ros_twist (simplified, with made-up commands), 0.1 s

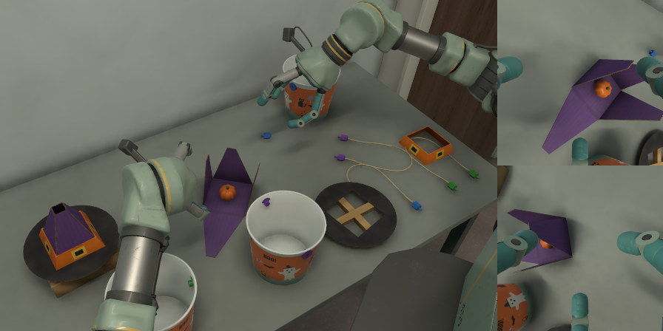R 517 -410 959, 52 41 -75, -35 -70 -62, 79, tips 0 -50 147, 40 22 147, -41 23 147. L 593 -140 934, 31 -62 -72, 10 -74 67, 110, tips 0 63 147, 55 -32 147, -55 -32 147. Base. Camera 218 332 1594, 31 -63 -72, -89 -46 2

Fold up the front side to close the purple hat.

right_twist: {linear: {x: 0.063, y: -0.068, z: -0.066}, angular: {x: 0.29, y: 0.39, z: -0.16}}
right_gripper: {position: 0.070}
right_thumb: {thumb_x: 0.000, thumb_y: 0.017, thumb_z: 0.000}
right_index: {index_x: -0.021, index_y: -0.008, index_z: 0.000}
right_middle: {middle_x: 0.011, middle_y: -0.006, middle_z: 0.000}
left_twist: {linear: {x: -0.095, y: 0.016, z: -0.079}, angular: {x: 0.35, y: -0.73, z: -0.61}}
left_gripper: {position: 0.111}
left_thumb: {thumb_x: 0.000, thumb_y: 0.000, thumb_z: 0.000}
left_index: {index_x: 0.000, index_y: 0.000, index_z: 0.000}
left_middle: {middle_x: 0.000, middle_y: 0.000, middle_z: 0.000}
cmd_vel: {linear: {x: 0.000, y: 0.000}, angular: {z: 0.00}}
